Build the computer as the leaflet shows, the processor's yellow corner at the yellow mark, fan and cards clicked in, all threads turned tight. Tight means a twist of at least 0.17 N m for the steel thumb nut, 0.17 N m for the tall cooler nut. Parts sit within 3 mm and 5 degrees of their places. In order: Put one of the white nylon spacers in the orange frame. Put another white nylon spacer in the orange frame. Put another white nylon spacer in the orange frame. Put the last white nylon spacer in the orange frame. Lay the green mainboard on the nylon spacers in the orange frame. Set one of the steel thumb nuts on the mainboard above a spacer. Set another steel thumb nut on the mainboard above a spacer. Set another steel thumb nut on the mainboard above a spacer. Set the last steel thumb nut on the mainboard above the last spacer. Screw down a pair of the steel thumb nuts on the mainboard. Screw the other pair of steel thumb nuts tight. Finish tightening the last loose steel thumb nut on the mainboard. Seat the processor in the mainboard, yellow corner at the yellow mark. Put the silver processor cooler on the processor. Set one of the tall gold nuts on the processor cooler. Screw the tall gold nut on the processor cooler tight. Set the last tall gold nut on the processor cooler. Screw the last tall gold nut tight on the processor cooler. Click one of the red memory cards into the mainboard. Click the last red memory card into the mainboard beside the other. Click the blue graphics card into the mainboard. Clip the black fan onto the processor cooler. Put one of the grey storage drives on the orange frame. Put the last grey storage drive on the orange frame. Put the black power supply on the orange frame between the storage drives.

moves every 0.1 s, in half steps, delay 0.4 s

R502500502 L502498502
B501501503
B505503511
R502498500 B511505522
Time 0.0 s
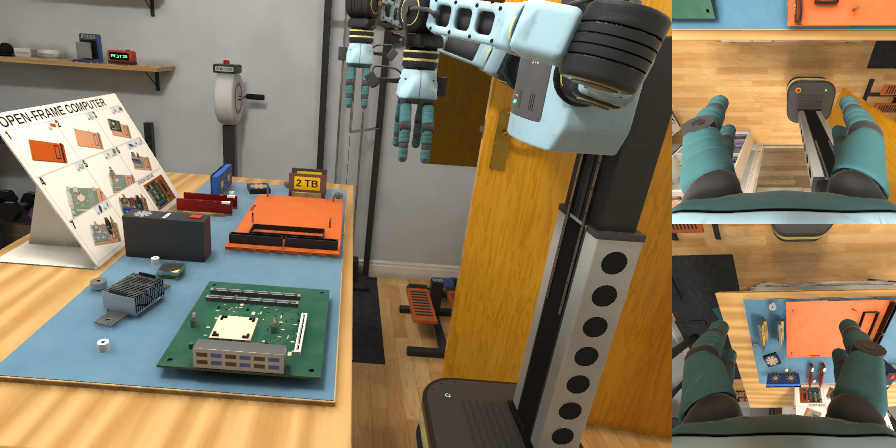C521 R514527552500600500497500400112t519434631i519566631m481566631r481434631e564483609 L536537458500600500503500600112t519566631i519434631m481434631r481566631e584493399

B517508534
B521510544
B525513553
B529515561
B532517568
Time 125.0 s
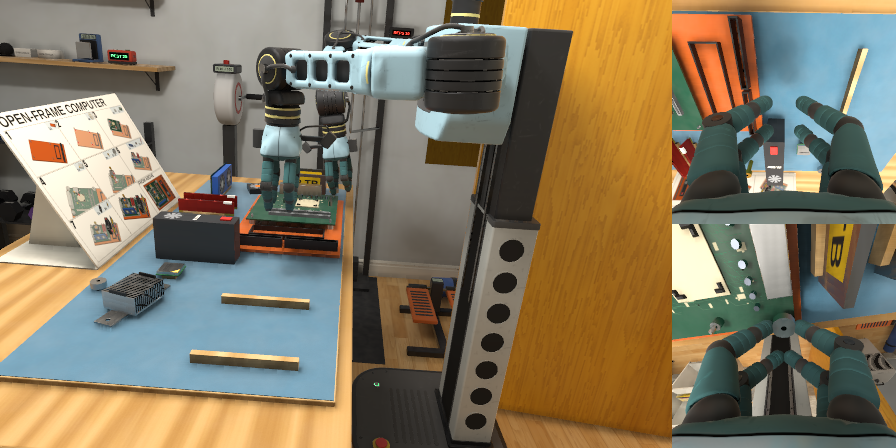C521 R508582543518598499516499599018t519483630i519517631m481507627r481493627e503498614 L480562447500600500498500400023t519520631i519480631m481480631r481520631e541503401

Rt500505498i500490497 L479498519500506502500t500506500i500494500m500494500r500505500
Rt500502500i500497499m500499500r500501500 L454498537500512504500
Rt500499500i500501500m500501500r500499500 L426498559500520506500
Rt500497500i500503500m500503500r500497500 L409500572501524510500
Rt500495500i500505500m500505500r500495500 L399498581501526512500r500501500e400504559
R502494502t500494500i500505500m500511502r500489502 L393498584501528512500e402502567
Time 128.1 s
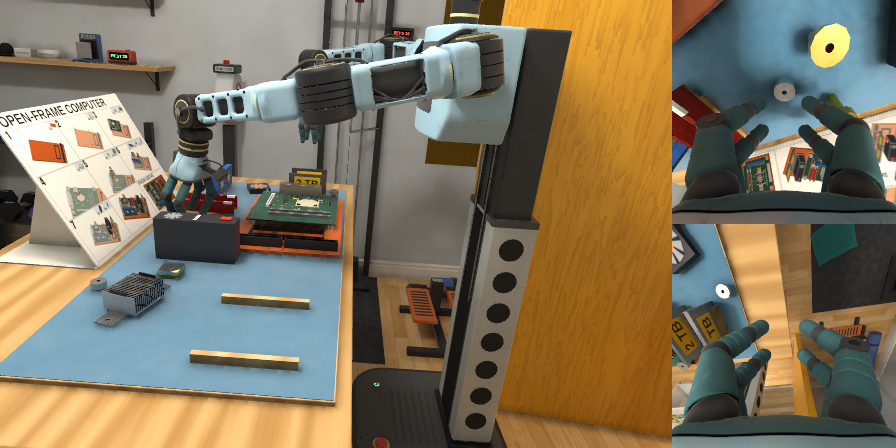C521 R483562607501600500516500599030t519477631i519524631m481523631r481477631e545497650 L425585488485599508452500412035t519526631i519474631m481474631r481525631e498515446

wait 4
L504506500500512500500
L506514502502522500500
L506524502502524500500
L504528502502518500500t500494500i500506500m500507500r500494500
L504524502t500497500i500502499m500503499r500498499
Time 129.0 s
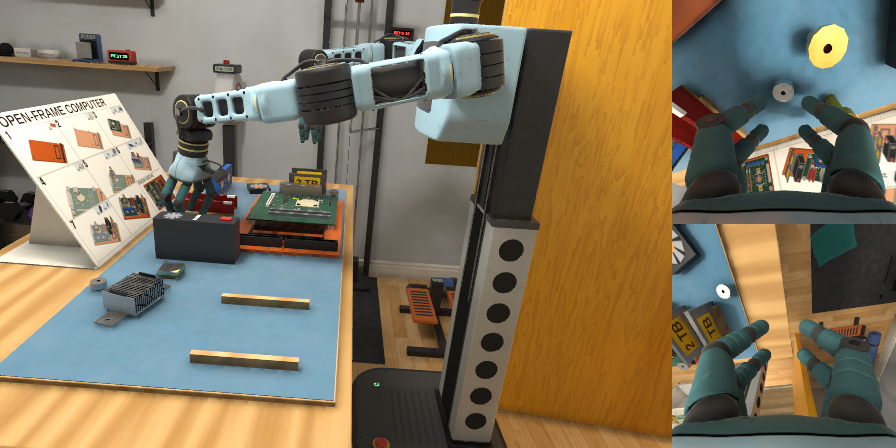C521 R482562607500600500516500599030t519477631i519524631m481523631r481477631e545497650 L424585488485599508452500412035t519526631i519474631m481474631r481525631e498516446

L504516500t500496499i500508498m500508498r500492498
Lt500495500i500505500m500506500r500495500
Li500504501m500504501r500497501
L502500498i500503501m500503501r500498501
Lt500502500i500498500m500504500r500496500
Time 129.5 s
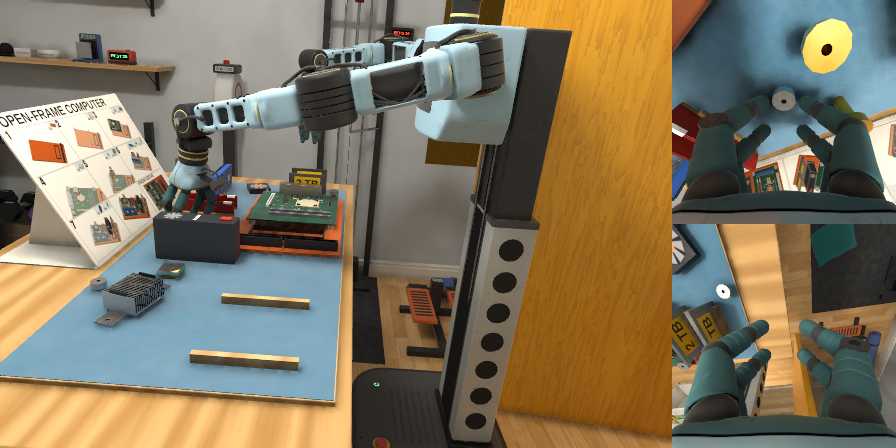C521 R482562607500600500516500599030t519477631i519524631m481523631r481477631e545497650 L425590488486599511441501419029t519522631i519477631m481478631r481522631e499518447

Lt500498499i500504499m500503499r500497499
Lt500494498i500509497m500507497r500493497
L504482500t500490497i500514495m500511495r500489496
L504452500i500514495m500510496
L504416498m500507497
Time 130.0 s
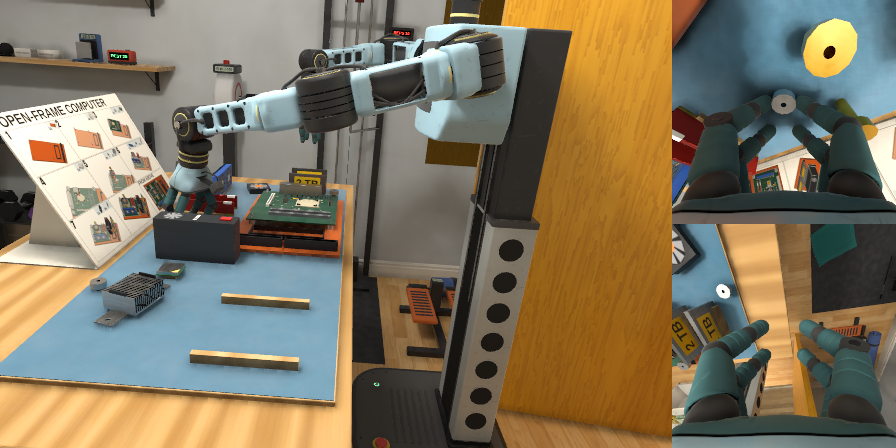C521 R482562607500600500516500599030t519477631i519524631m481523631r481477631e545497650 L425591488486598511441501419022t519519631i519481631m481484631r481517631e499518448

L502386498
L504380498m500503499e497444482
L504392500
L504420498
L502454498
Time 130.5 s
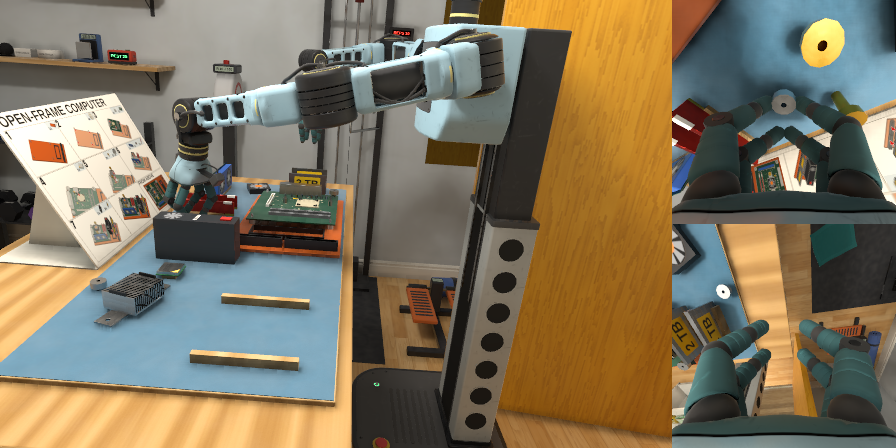C521 R482562607500600500516500599030t519477631i519524631m481523631r481477631e545497650 L425587488486598511441501419019t519517630i519482631m481493627r481507628e499516445

hold
L502492500
hold
hold
B500501500
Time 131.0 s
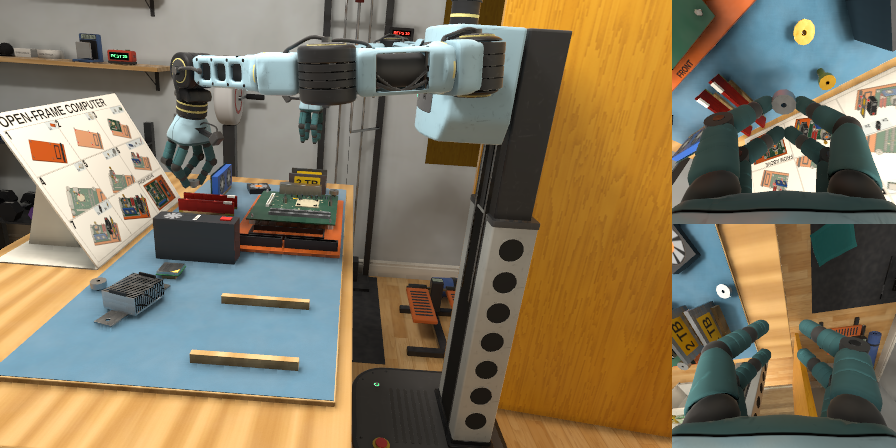C521 R483562607500600500516500599030t519477631i519524631m481523631r481477631e545497650 L425566488486598511441500419019t519517630i519482631m481494627r481507628e499507442

B500510500
B499525499
B499538499
B499541499
B500534499
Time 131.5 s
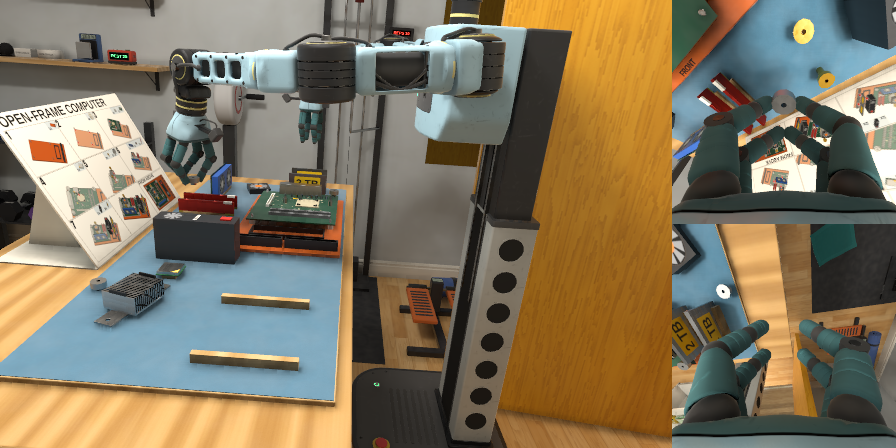C521 R482562607500600500516500599030t519477631i519524631m481523631r481477631e545497650 L425565488486598511441501419019t519517630i519482631m481494627r481507628e498507442

B500519499
hold
hold
hold
hold
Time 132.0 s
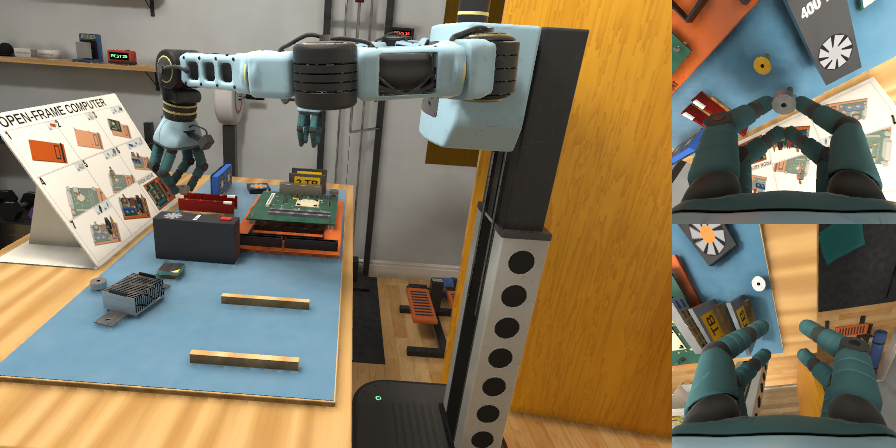C521 R483561588500600501516499599030t519477631i519524631m481523631r481477631e545497633 L425565469486598512441501420019t519517630i519482631m481494627r481507628e498507425

hold
hold
hold
hold
hold
